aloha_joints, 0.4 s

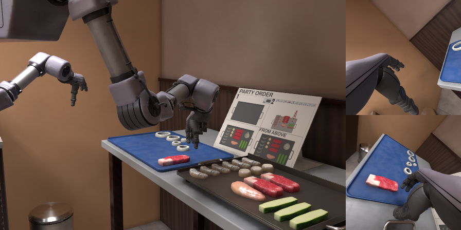R joints 9 17 94 39 -73 -37, 508 -307 946, 0 0 -100, 79 61 0, 56, tips 15 12 124, 24 82 125, 5 83 125, -11 40 66, -27 37 59. L joints -3 2 125 157 62 -166, 514 237 1088, 39 28 -88, -86 -23 -45, 96, tips 15 12 123, 26 -105 124, 5 -106 125, -16 -106 122, -40 -102 103. Torso joints 622. Base. Camera -604 -781 1261, 88 44 -17, 45 -89 0
[-0.054, 0.030, 2.182, 2.734, 1.080, -2.897, 1.00, 0.015, 0.012, 0.123, 0.026, -0.105, 0.124, 0.005, -0.106, 0.125, -0.016, -0.106, 0.122, -0.040, -0.102, 0.103, 0.153, 0.293, 1.645, 0.678, -1.271, -0.648, 0.58, 0.015, 0.012, 0.124, 0.024, 0.082, 0.125, 0.005, 0.083, 0.125, -0.011, 0.040, 0.066, -0.027, 0.037, 0.059, 0.622, 0.000, 0.000, 0.000]

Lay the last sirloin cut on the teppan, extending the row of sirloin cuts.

[-0.054, 0.031, 2.182, 2.737, 1.080, -2.896, 1.00, 0.015, 0.012, 0.123, 0.026, -0.105, 0.124, 0.005, -0.106, 0.125, -0.016, -0.106, 0.122, -0.040, -0.102, 0.103, 0.275, 0.152, 1.465, 0.669, -1.355, -0.958, 0.58, 0.015, 0.011, 0.124, 0.023, 0.082, 0.125, 0.005, 0.082, 0.125, -0.012, 0.040, 0.065, -0.027, 0.037, 0.059, 0.622, 0.000, 0.000, 0.000]
